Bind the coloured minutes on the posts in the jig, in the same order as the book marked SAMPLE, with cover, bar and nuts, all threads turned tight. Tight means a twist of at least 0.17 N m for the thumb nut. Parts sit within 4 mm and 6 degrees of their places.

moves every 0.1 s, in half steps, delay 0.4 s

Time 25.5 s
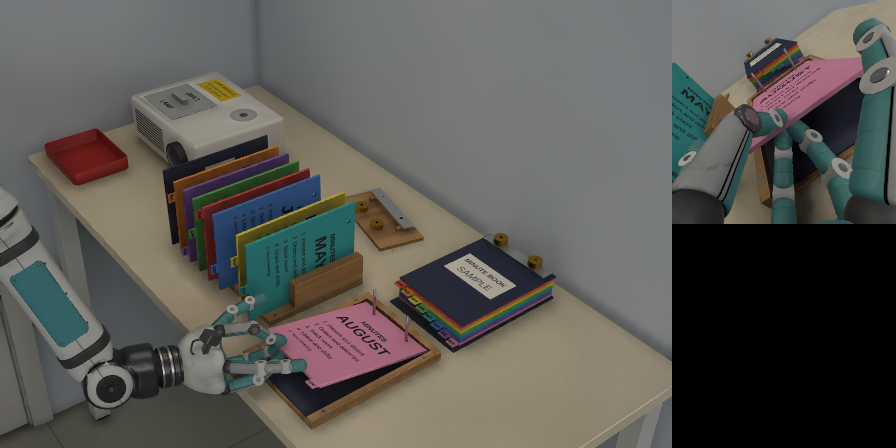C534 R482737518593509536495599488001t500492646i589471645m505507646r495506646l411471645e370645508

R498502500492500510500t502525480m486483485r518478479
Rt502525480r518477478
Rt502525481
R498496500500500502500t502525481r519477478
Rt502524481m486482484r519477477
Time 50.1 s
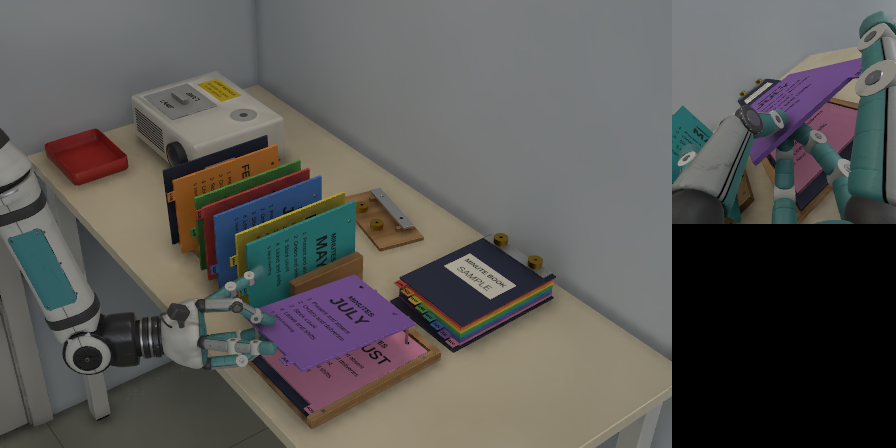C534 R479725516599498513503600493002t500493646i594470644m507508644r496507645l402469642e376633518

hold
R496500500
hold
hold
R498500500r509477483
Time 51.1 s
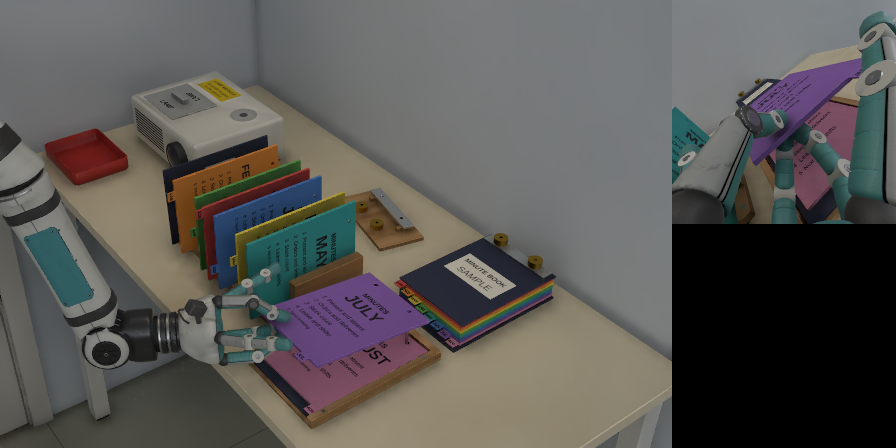C534 R483727520599497512504600493002t500493646i594470644m507508644r495507645l402469642e378637522

R496512500
R496508500
hold
R498498500
hold
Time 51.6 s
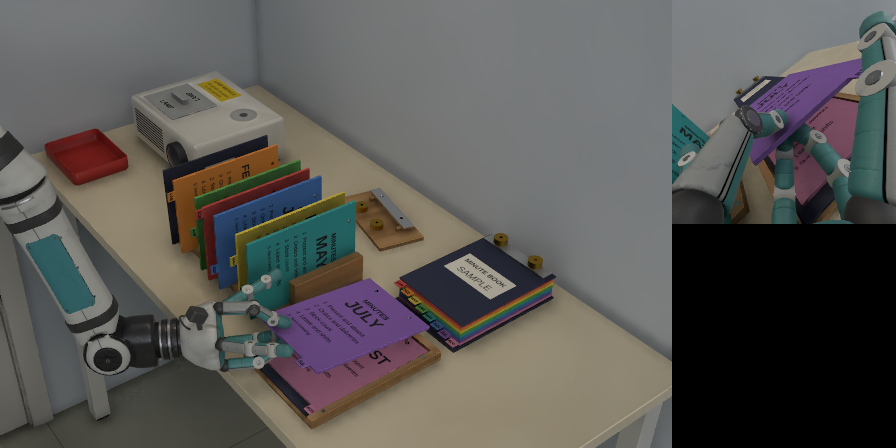C534 R483730520599497512504600493002t500493646i594470644m507508644r495507645l402469642e378640522

hold
R498500502500500502500
R498502502498500502500
R500504502496500504500
R500506502494500508500
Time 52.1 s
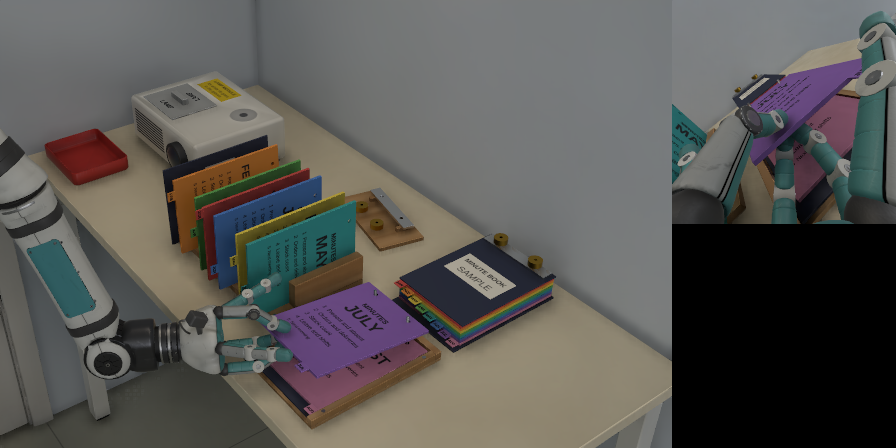C534 R483732520599497512504600493002t500493646i594470644m507508644r495507645l402469642e378641522

R502504502490500512500
R502504504488500516500r509478484
R500506502488500518500
R498508502486500520500
R498506500484500522500
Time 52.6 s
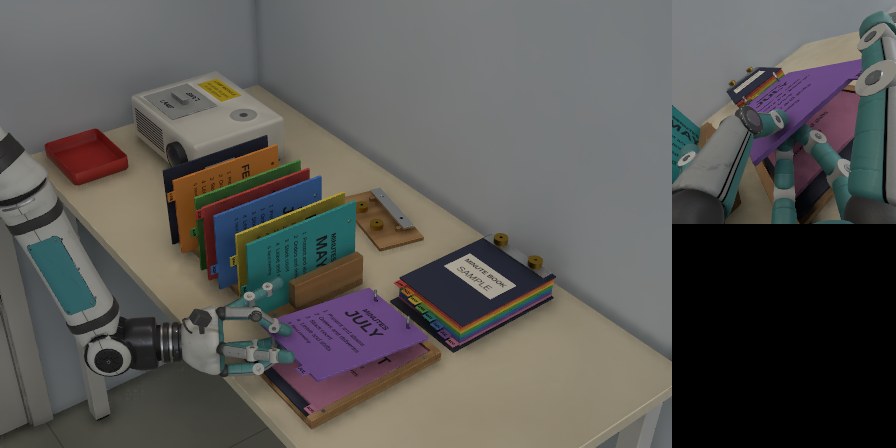C534 R484734520599503512498599489002t500493646i594470644m507508644r495507645l402469642e378640522

R498504502484500522500
R498504500488500518500t500525480m490481486r511479484
R498502500490500514500
R498500500494500510500
R498498500t499524481m491480485r513479483
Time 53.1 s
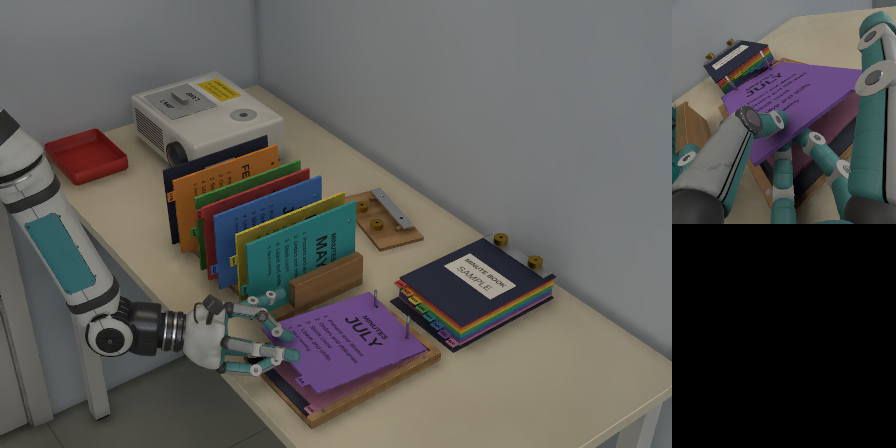C534 R484737520597522510480595476002t500493645i594470644m505510644r493507646l402469642e377633523

hold
hold
Rt499519487m492484489r509483488l499499499
Rt500507496m497494496r503494496l499500500
Rt500499500m500501500r499500500
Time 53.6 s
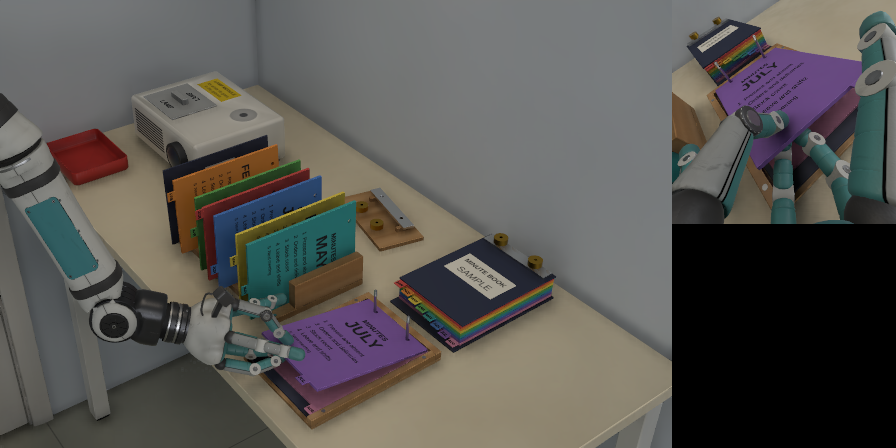C534 R484738520594532508472591470002t500494645i594470644m505510644r493507646l402469642e377628524

hold
Rt500500499m500500499r500500499
Rt500500499m501500499r500500499l501500501
Rt500498499m502501499r498502499l500500501
Rm501501500l501500501
Rt500498500m499500500r498503500l501500500
Rm499499500l500499500
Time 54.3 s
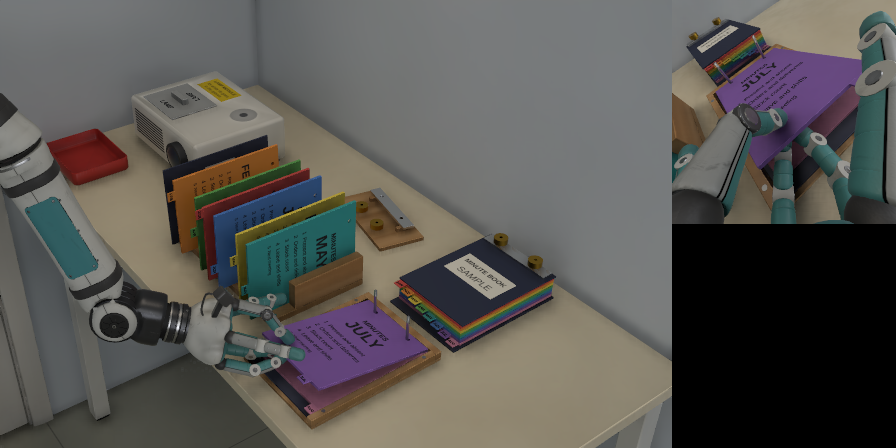C534 R484738520594532508472591470006t500491646i594470644m506512645r492509647l402469641e377628524

R494502500m498498500r497504501l499500499
R482502494m498497500l500500501
R470500485l501501500
R464500479r497505502
R466492479r499503501l499500500
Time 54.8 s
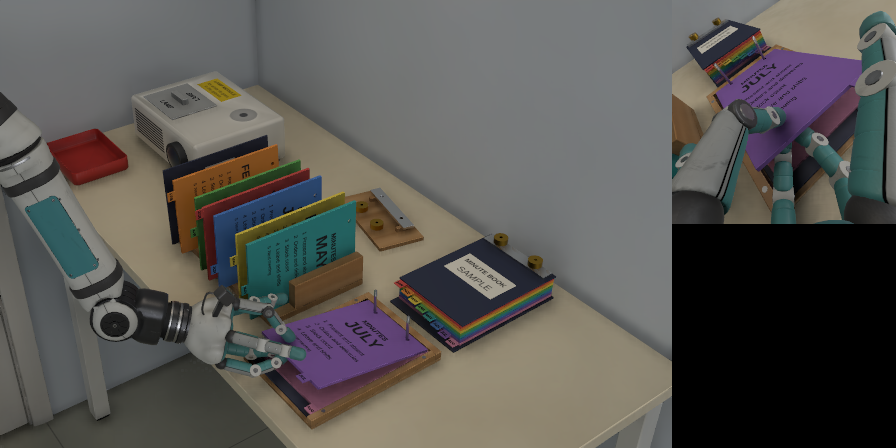C534 R484737520594532508472591470009t500489645i594470644m507513644r492509645l402468642e377628524

R465474475r501500500l498499499
R463456473r502498499
R462450481510500504500t500498500i507498495m502501500l494498496
R464452491522500508500t500497501i511497493m503502501r501500500l490497492
R472466503530498513500t500497501i511496492m503502502l491497493
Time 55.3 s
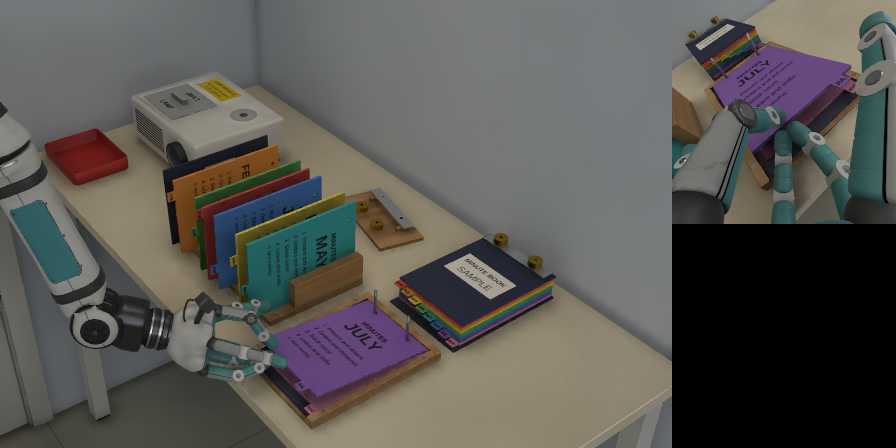C534 R477737516594532508472591470011t500489645i594470644m505510645r489514647l403469642e375625521

R480480512534498513500i514495489m502501502r501499500l490496491
R484488516536498513500t500502499m501499500r502498499l492497492
R484490518536498515500t500500501m500499500r501499500l492497493
R484488518536498515500l496499496
R484488516536498515500t500499501l497499497
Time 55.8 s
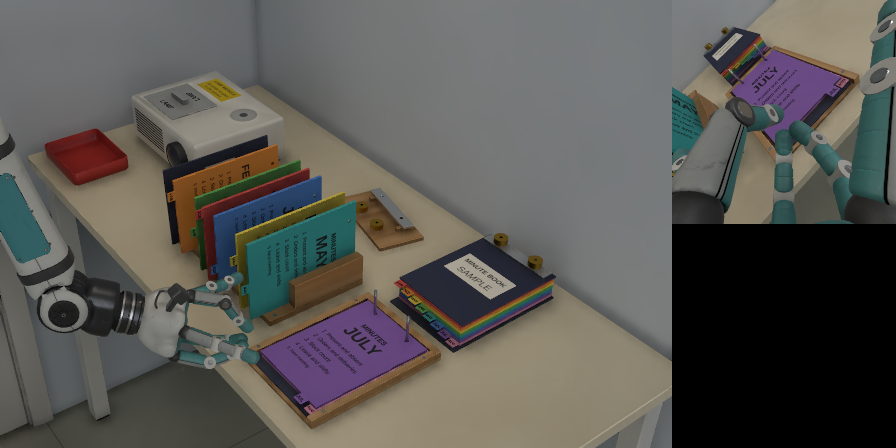C534 R468726513592537514465593485013t500486646i605466637m508512646r491513647l396466637e370612517

R484486516536498513500l497499497
R486486516536500513500
R484488516536500515500
R484490516536498515500l496499496
R484490516536498513500
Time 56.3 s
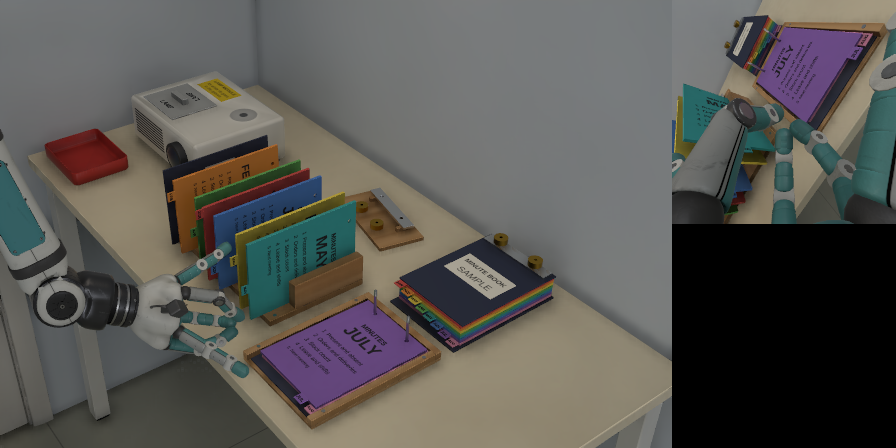C534 R465724517587541527454588513012t500486647i612463630m508511646r492512647l391464632e367607515

R484488518536498513500
R484488520534498515500
R483490524534498515500
R481492532534498517500
R479494542534498519500
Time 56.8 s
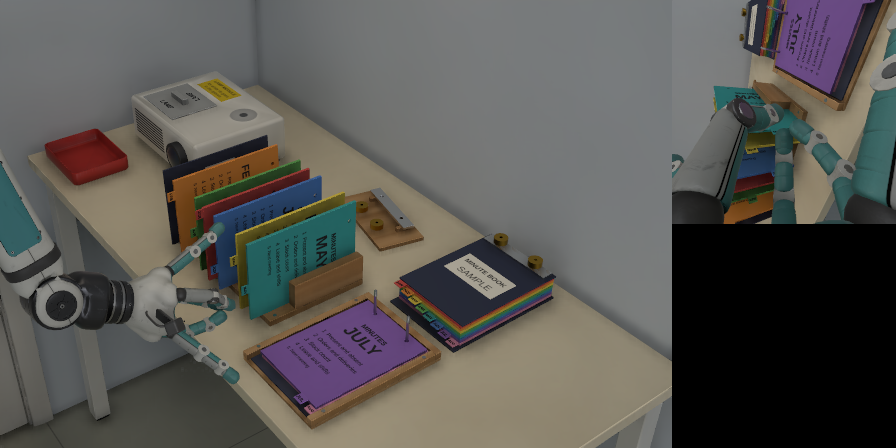C534 R461722522581540543443570542012t500486647i612463630m508511646r492512647l389464631e366606512

R477494554532496521500
R477496564532494521500
R474498575530494523500
R472500581527494525500
R474500581525494525500
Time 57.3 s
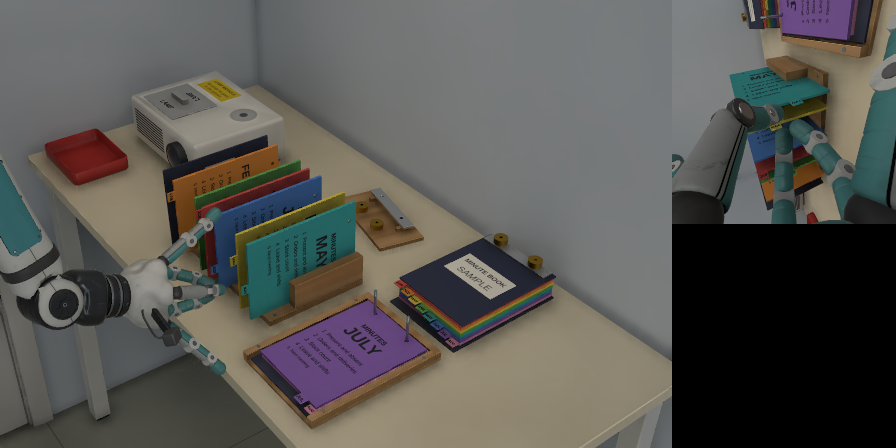C534 R456720532574537556433544560012t500486647i612463630m508511646r492512647l389464631e366606512

R476500574524494523500
R479500560518496516500
R483498544514496512500
R489498524
R496498506
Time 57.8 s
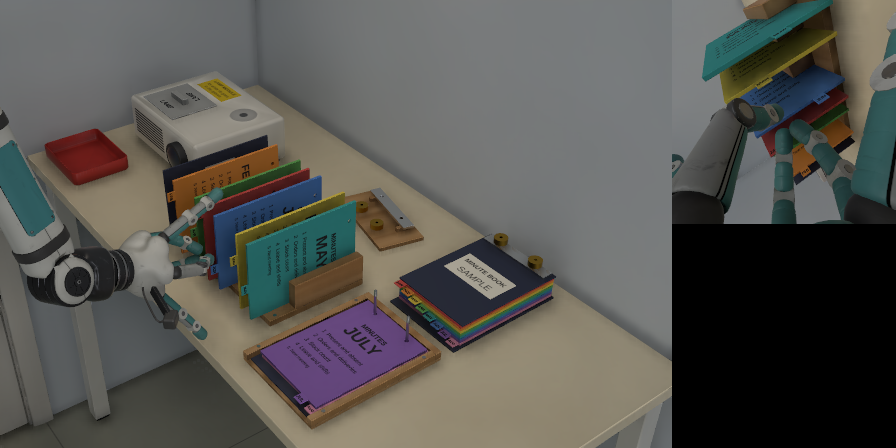C534 R449720552563536569424511563012t500486647i612463630m508511646r492512647l389464631e368605519

R498498500500500500500
hold
hold
R506498502
R514500506
R520502510
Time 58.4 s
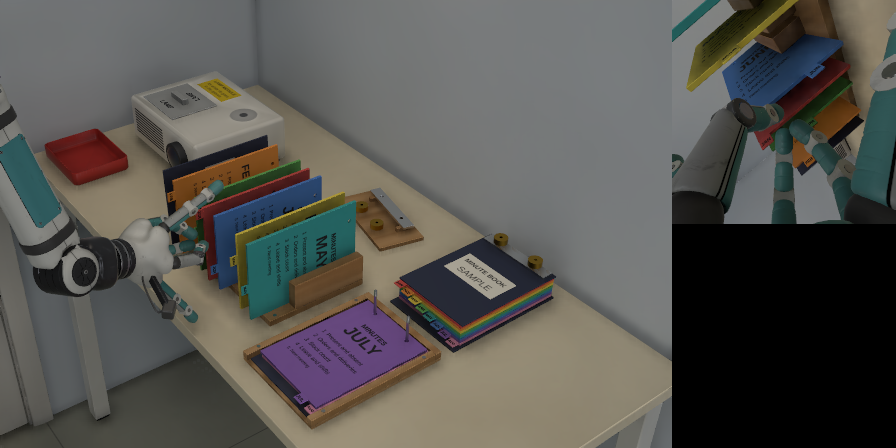C534 R447720560558534573422500562012t500486647i612463630m508511646r492512647l389464631e369606523

R522502512
R520500514
R518498512
R514498512
R512498510
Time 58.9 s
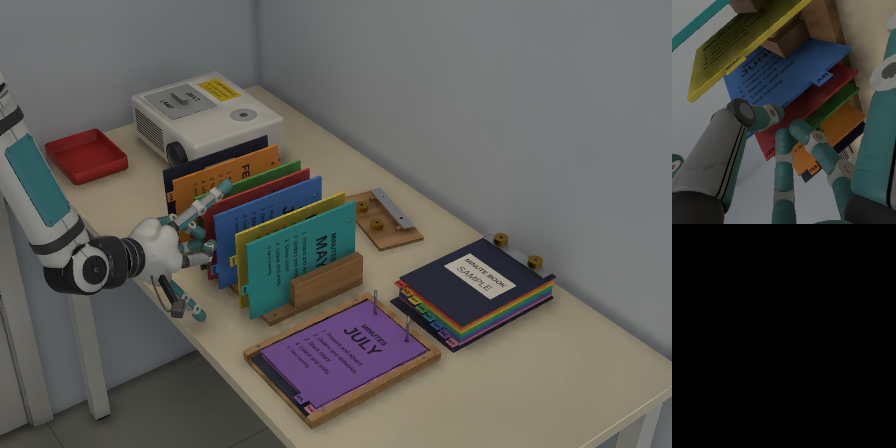C534 R450721562558534574422500562012t500486647i612463630m508511646r492512647l389464631e370607524

R506498506
R500498502
hold
Rt500504500m498498500r502497500l498499498
Rt500505500m498497500r503496500
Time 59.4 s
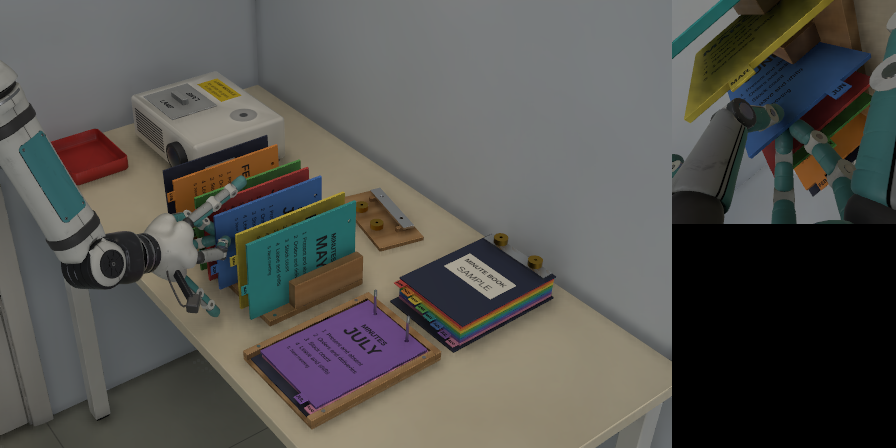C534 R455721565558534574422500562012t500486647i612463630m508511646r492511646l389464631e371609527

Rt500505500m497496500r503496500
Rt500506500m498498500r504496500
Rt500500499m500500499r505494501
Rt500507496m496495497r505494497
Rt500517488i498501502m490486490r510486488l501501501
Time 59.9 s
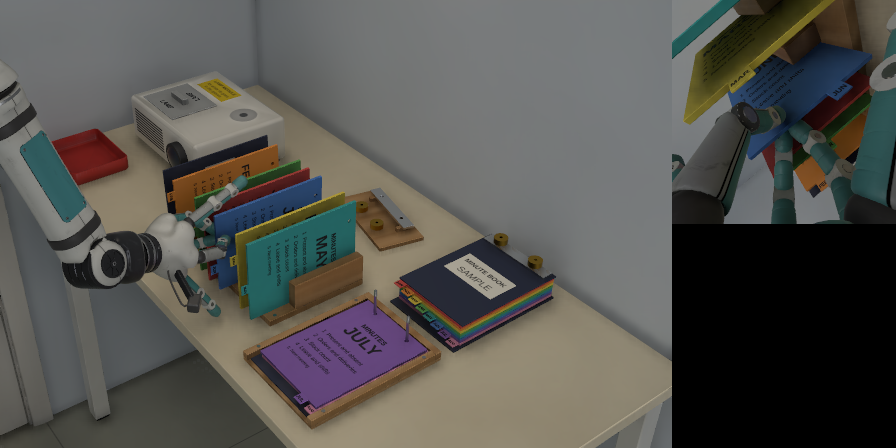C534 R455721565558534573422500562007t500489647i612463630m507510647r493509647l389464631e372609527

Rt500527479i495502505m485480483r514480479l504502504
R494488496t500528478i492503507m484479481r516479478l507502506
R484472492i492502506l507502506
R476458485t500526480i494502505m486478482l506502505
R474450483502500500500i494502505l505502503
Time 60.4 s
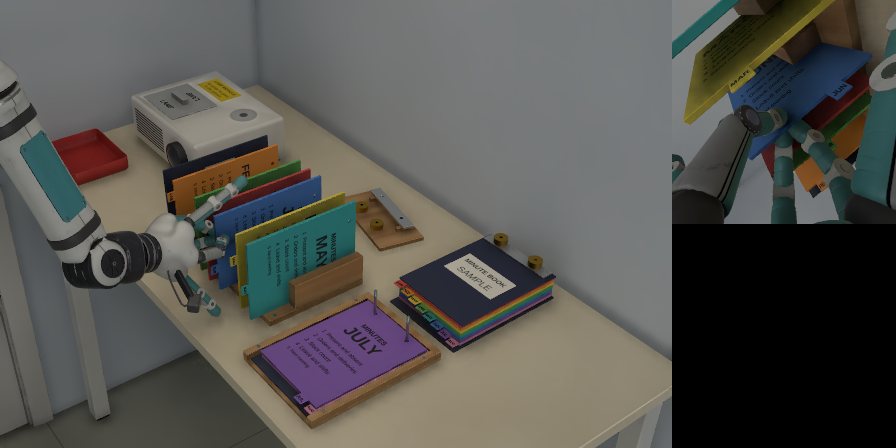C534 R455721565558535573422500562002t500492646i612464630m506508646r495507648l390464632e371609527

R474448483i494502504r516478479l503501502
R474448481t500525481i497501502
R476438483502500496500i498501501
R482424490506498492500i497501502l498499499
R490408496510498486500
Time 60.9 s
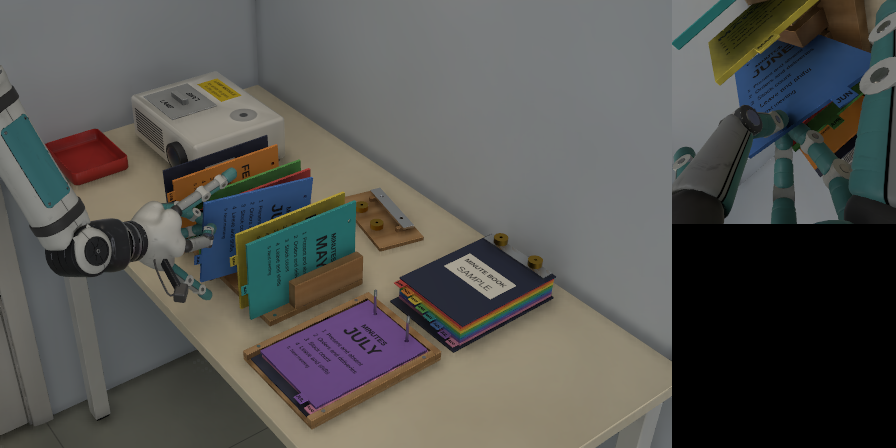C534 R451713562559534573422499563001t500493645i602467639m505508646r494507647l400468640e368602525

R498398500512500482500
R504394502512500480500
R508394502512500478500
R514416490503502474500
R523458474487504474500
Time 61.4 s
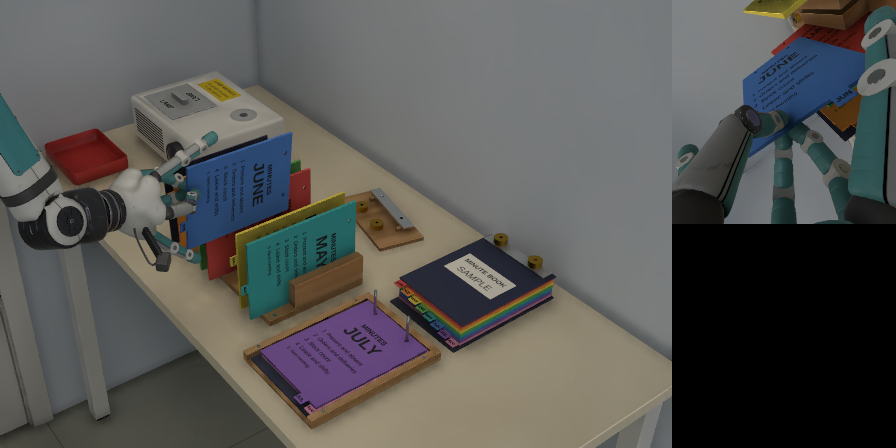C534 R447696559560529575422501563001t500493645i597469642m505508646r494507647l402468641e359590524

R529492463477506473500
R531506459475508475500
R529510459473510475500
R529510461471510475500
R529508461471508475500
